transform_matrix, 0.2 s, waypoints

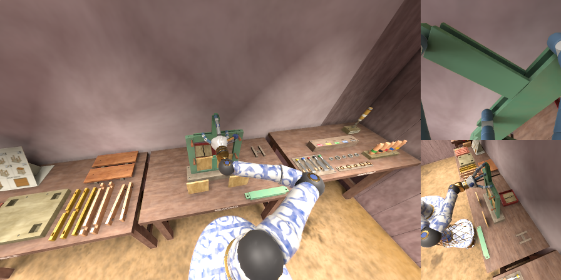R 627 -2 449, 100 0 8, 8 0 -100, 142, tips 0 -83 146, 69 36 147, -69 33 148. Base. Head -10 43. Camera 19 136 943, 72 -13 -68, -18 -98 0
matrix: 0.001 0.081 0.997 0.627 -1.000 -0.003 0.001 -0.002 0.003 -0.997 0.081 0.449; gripper: 0.142; thumb: 0.000 -0.083 0.146; index: 0.069 0.036 0.147; middle: -0.069 0.033 0.148
base: 0.000 0.000 0.000
head: -0.178 0.750

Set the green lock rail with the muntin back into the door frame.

matrix: 0.000 0.072 0.997 0.628 -1.000 0.003 -0.001 -0.002 -0.003 -0.997 0.072 0.413; thumb: 0.000 -0.080 0.147; index: 0.070 0.046 0.146; middle: -0.069 0.041 0.146
